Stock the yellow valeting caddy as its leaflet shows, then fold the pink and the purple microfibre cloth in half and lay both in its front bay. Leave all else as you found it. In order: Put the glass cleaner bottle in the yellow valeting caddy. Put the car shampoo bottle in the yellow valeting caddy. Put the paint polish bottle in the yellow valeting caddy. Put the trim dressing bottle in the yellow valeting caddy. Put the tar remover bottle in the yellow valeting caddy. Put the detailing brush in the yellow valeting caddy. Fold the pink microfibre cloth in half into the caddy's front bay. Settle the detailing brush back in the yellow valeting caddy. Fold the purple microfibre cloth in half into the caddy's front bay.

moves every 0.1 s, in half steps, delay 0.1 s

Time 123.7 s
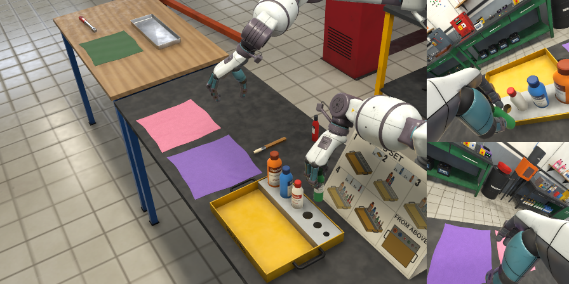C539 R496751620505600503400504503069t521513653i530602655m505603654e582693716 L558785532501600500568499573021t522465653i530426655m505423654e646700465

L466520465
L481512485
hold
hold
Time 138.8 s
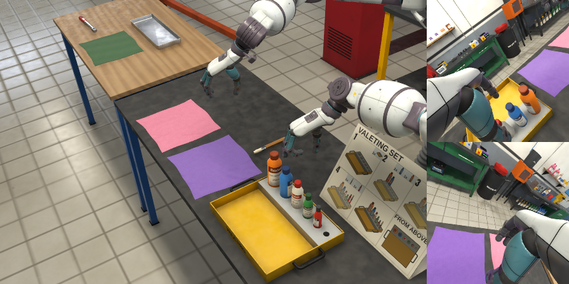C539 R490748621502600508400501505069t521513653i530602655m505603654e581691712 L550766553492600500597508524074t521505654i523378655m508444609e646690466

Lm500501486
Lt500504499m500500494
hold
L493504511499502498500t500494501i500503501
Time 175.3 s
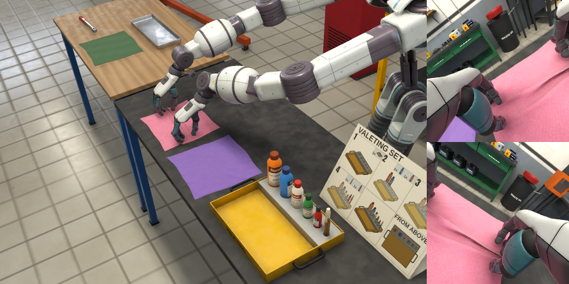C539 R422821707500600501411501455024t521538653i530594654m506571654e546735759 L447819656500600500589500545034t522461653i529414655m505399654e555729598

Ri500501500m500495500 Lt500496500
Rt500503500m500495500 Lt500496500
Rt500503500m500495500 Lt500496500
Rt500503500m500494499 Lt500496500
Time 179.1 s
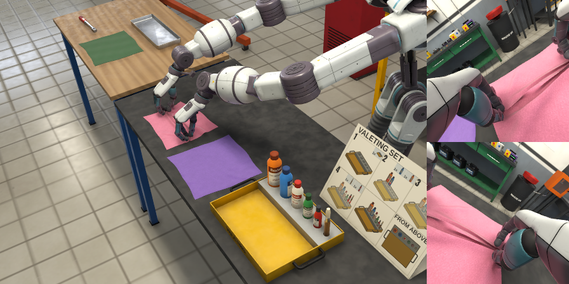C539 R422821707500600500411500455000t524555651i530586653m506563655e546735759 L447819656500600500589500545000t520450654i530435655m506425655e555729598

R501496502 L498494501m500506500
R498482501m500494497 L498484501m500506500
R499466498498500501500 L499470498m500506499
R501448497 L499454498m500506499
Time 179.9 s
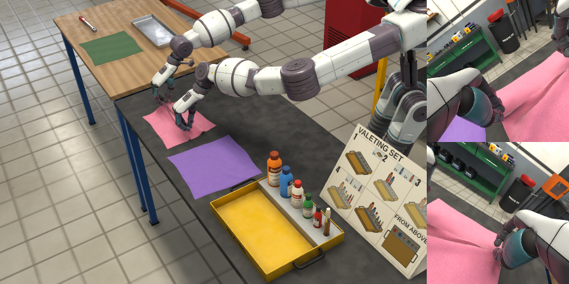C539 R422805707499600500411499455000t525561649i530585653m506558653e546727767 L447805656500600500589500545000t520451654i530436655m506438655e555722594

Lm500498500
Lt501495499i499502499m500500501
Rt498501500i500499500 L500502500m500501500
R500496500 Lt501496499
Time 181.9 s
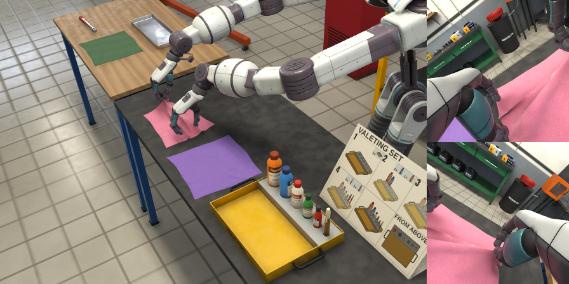C539 R422803707500600500411500455000t524563649i530583653m506557653e545727768 L446810658500600500589500545056t521480653i530404654m506404654e555726597

L501508502
L501508502
L501506502
hold
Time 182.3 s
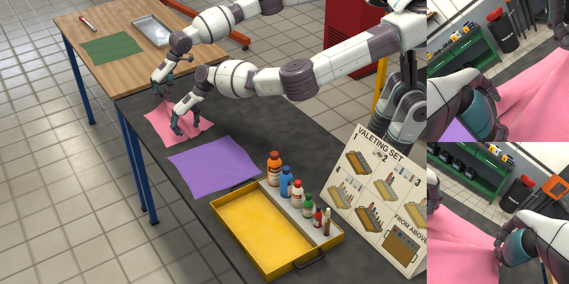C539 R422803707500600500411500455000t524563649i530583653m506557653e545727768 L446812658500600500589500545056t521480653i530404654m506404654e555727598

hold
L500514500
L500528500e500508506
L502530499
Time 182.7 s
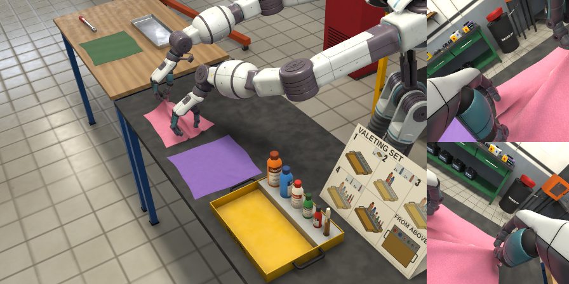C539 R422803707500600500411500455000t524563649i530583653m506557653e545727768 L446814658500600500589500545056t521480653i530404654m506404654e555728599

L499520498
L500518500
L500516500
L500510500
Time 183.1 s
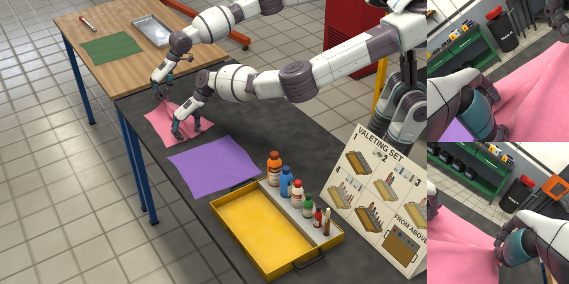C539 R422803707500600500411500455000t524563649i530583653m506557653e545727768 L446819658500600500589500545056t521480653i530404654m506404654e555730600

hold
hold
hold
Lt500496500i500502500m500502500
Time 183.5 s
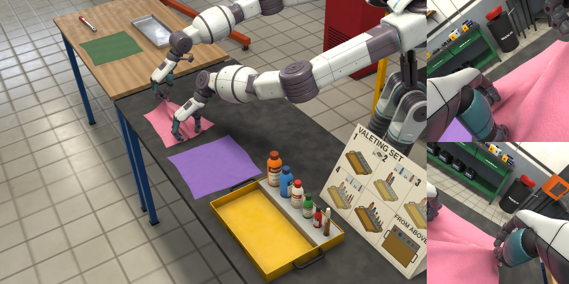C539 R422803707500600500411500455000t524563649i530583653m506557653e545727768 L446819658500600500589500545056t521480653i530405654m506404654e555730600

Lt500494500i500504500m500504500
hold
Lt500496500i500504500m500504500
Lt500496500i500504500m500504500
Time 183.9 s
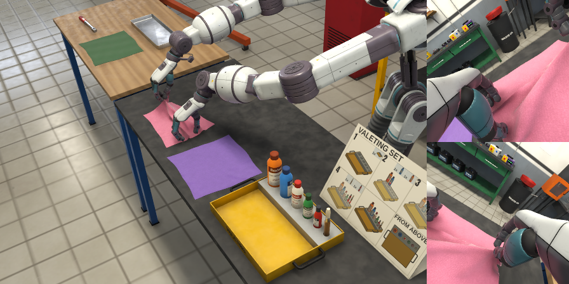C539 R422803707500600500411500455000t524563649i530583653m506557653e545727768 L446819658500600500589500545048t521475653i530406654m506408654e555730600

Li500504500m500504500
Lt500497500i500505500m500504500
Lt500496500m500504500
Li500505500m500504500
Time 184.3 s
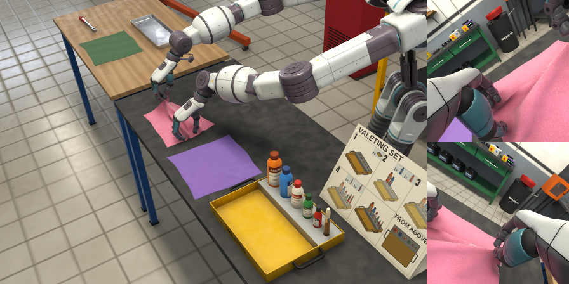C539 R422803707500600500411500455000t524563649i530583653m506557653e545727768 L446819658500600500589500545041t521472653i530408655m506413654e555730600

Lt500496500i500505500m500504500
Lt500496500i500506500m500504500
Lt500496500i500506500m500504500
Lt500496500i500507499m500504500
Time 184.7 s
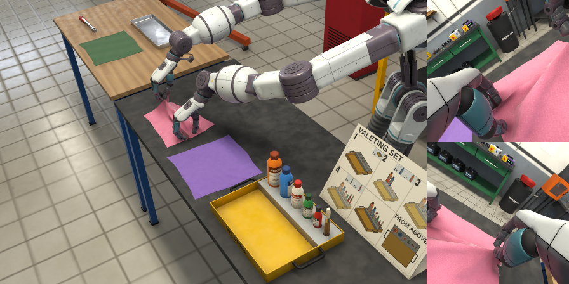C539 R422803707500600500411500455000t524563649i530583653m506557653e545727768 L446819658500600500589501545033t521468653i530411655m506419654e555730600

Lt500496500i500507499m500504500
Lt500496500i500507499m500504500
Lt500496500m500504500
Lt500496500i500504500m500504500
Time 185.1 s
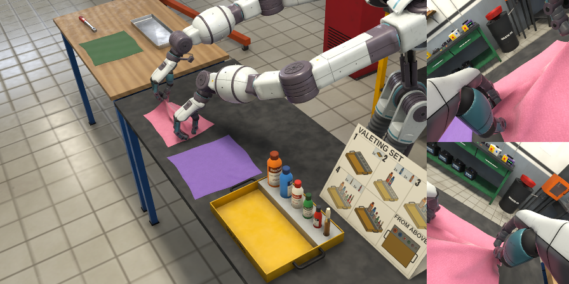C539 R422803707500600500411500455000t524563649i530583653m506557653e545727768 L446819659500600500589500545024t521464653i530418654m506423654e555730600

Lt500495500i500504500m500504500
Lt500494499i500504500m500504500
Lt500493499i500504500m500504500
Li500504500m500504500
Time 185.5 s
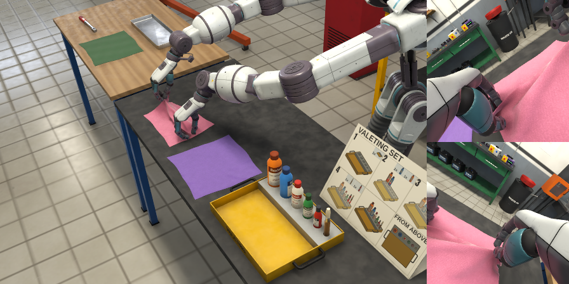C539 R422803707500600500411500455000t524563649i530583653m506557653e545727768 L446819659500600500589500545017t521462654i530422654m506428654e555730600

Lt501499500i500504500m500505500
Li500505500m500505500
Li500505500m500505500
Li500505500m500505500
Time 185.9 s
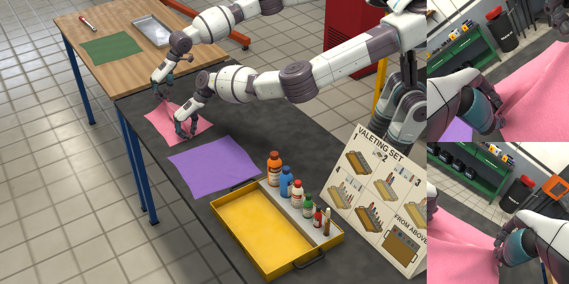C539 R422803707500600500411500455000t524563649i530583653m506557653e545727768 L446819658500600500589500545011t521461653i530427655m506433655e555730600

Li500506500m500506500
Li500506500m500501500
Li500506500m500500499
Li500507500
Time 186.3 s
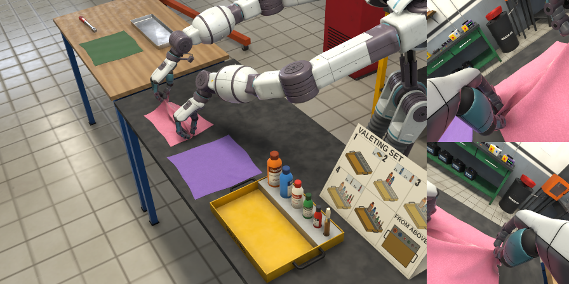C539 R422803707500600500411500455000t524563649i530583653m506557653e545727768 L446819658500600500589500545008t522461654i530432655m506434655e555730600

Li500507499
Lt500494499i500505498m500502499
Lt500489498i499507497m500504499
Lt501485496i499507496m500506498
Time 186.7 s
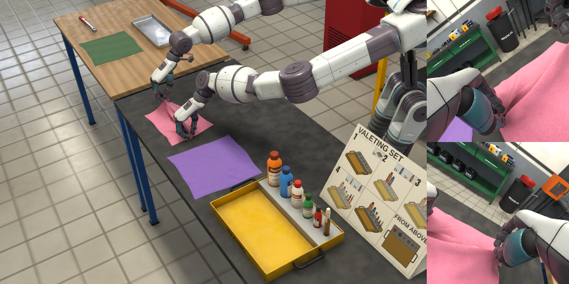C539 R422803707500600500411500455000t524563649i530583653m506557653e545727768 L446819658500600500589500545001t522458653i530438654m506435654e555730600

Lt501486496
Lt501487496i500507498m501505498
hold
hold
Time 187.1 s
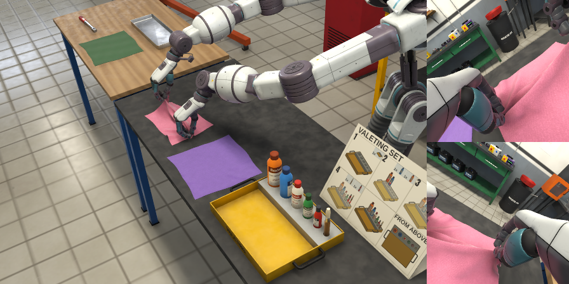C539 R422803707500600500411500455000t524563649i530583653m506557653e545727768 L446819659500600500589500545000t522456653i530439654m506438654e555730600

Lm500503499
Lt501487496
Li499507497
Lm500503499
hold
L499502498
L499500498
L499498498
L499492498m500503499
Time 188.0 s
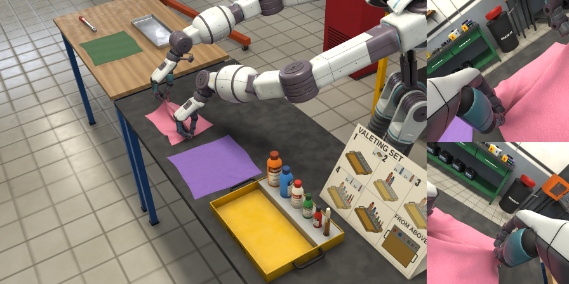C539 R422803707500600500411500455000t524563649i530583653m506557653e545727768 L446819659500600500589500545000t521456653i529439654m506439654e555730600

L500480500
L500464500i500508497
L500448500t501487496e498468486
L499442498e498464486
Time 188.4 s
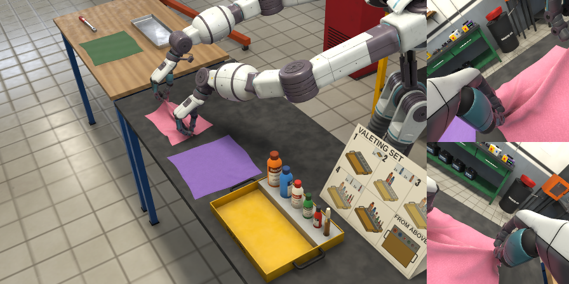C539 R422803707500600500411500455000t524563649i530583653m506557653e545726768 L446813658500600500589500545000t521456653i529438654m506440653e555726597

L501450502e499472490
L500464500
L500484500
hold
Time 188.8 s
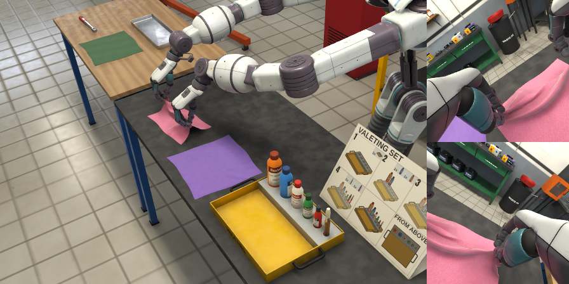C539 R422803707500600500411500455000t524563649i530583653m506557653e545727768 L446803658500600500589500545000t521456653i530438654m506440653e554721596

hold
hold
hold
R501480504 L501482497
